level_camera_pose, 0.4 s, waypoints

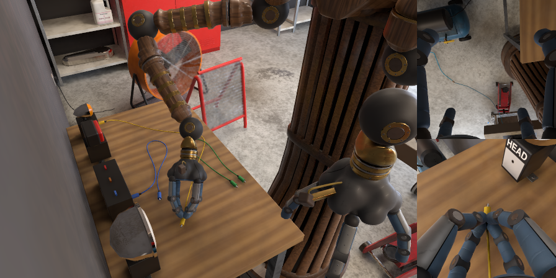R -92 846 646, -9 70 -71, -64 51 58, 6, tips 0 -12 178, 11 0 177, 1 14 178, -13 -1 178. L 257 543 365, 1 100 0, -89 0 45, 195, tips 0 110 179, 110 0 179, 0 -110 179, -110 0 179. Camera 898, -1 63 77, 100 1 0
R477712411491570429436551558006t500500500i500500500m500500500r500500500 L564636341501600500411500545195t500500500i500500500m500500500r500500500

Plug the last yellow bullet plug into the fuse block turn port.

R480711419482569430444551565000t500503498i495500497m498494497r505501497
